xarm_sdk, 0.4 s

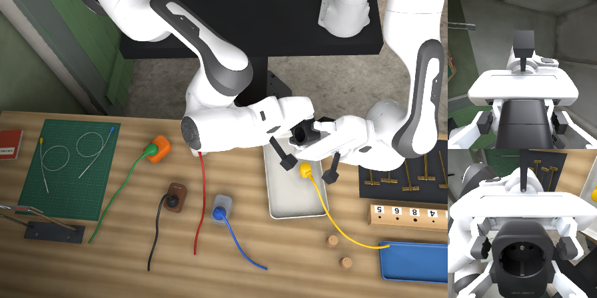R 655 141 284, -33 82 -47, 0 -50 -87, 50. L 683 156 274, 0 -87 50, 0 50 87, 76. Camera 1069 50 1083, -39 -10 -92, -4 100 -9
right.set_servo_cartesian([655.3, 140.9, 284.0, -118.4, 9.6, 17.1])
right.set_gripper_position(529)
left.set_servo_cartesian([683.2, 155.9, 273.5, 60.0, 0.0, -0.2])
left.set_gripper_position(807)

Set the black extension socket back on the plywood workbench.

right.set_servo_cartesian([655.4, 89.7, 305.1, -121.3, 10.1, 14.9])
right.set_gripper_position(422)
left.set_servo_cartesian([683.1, 156.5, 273.7, 60.0, 0.0, -0.1])
